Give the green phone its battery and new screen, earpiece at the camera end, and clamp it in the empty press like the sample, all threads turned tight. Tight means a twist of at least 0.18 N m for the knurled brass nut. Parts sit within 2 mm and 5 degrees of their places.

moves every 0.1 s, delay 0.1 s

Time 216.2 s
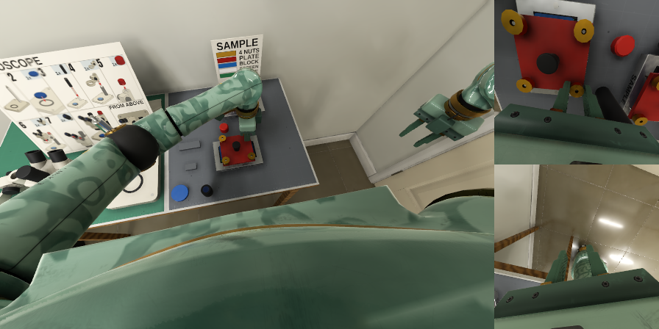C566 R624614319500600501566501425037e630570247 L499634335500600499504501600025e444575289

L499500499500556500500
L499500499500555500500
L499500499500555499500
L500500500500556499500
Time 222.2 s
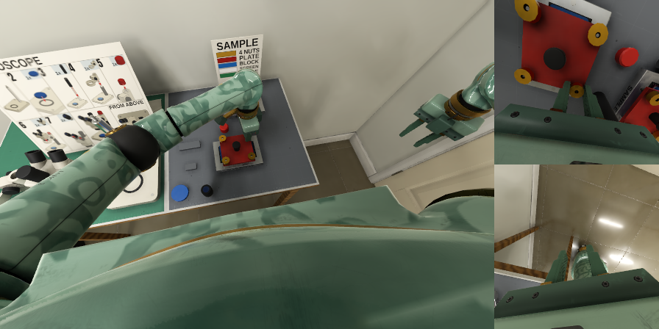C566 R624614319500600501566501425037e630570247 L499634335499600500483500598025e444575289

L500499499500556499500
L500499499500556499500
L500499499500555499500
L500499499500556500500
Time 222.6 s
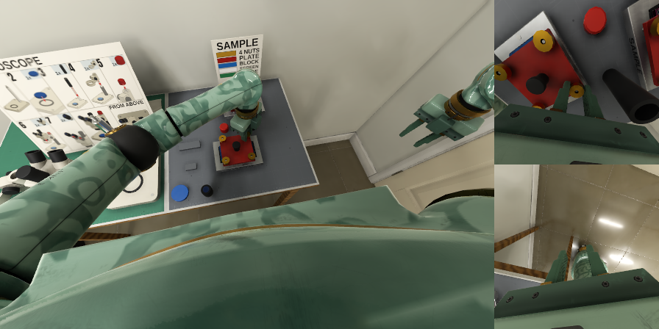C566 R624614319500600501566501425037e630570247 L499634335500600499561501579025e444575289

L500499499500556500500
L500499499500555499500
L500499499500555499500
L500499499500555499500
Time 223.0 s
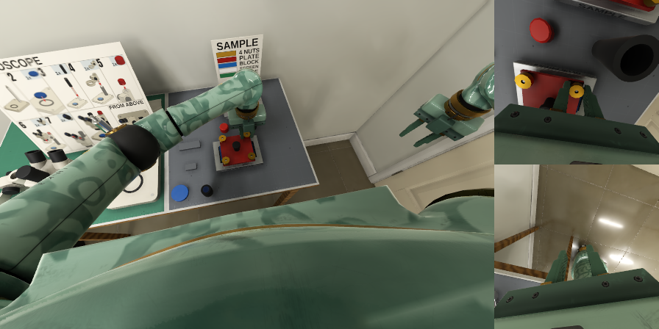C566 R624614319500600501566501425037e630570247 L499634335499600499600501497025e444575289

L500499499500555499500
L500499499500556499500
L500499499500556499500
L500499499500556498500
